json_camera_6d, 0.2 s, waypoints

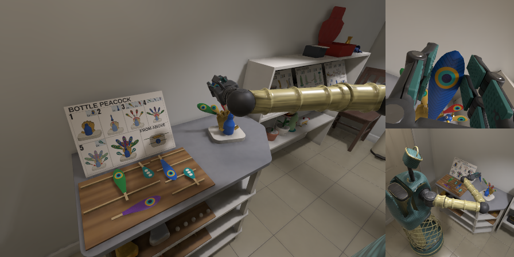R 102 -186 756, -21 -46 86, 87 -48 -5, 43. Base. Camera 1376, 4 -84 -54
{"arm": {"position": [0.102, -0.186, 0.756], "rotation": [-0.441, -0.744, -0.501, 0.873, -0.485, -0.049], "gripper": 0.043}, "base": [0.000, 0.000, 0.000]}

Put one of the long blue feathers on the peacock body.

{"arm": {"position": [0.097, -0.197, 0.774], "rotation": [-0.441, -0.744, -0.501, 0.873, -0.485, -0.048], "gripper": 0.034}, "base": [0.000, 0.000, 0.000]}
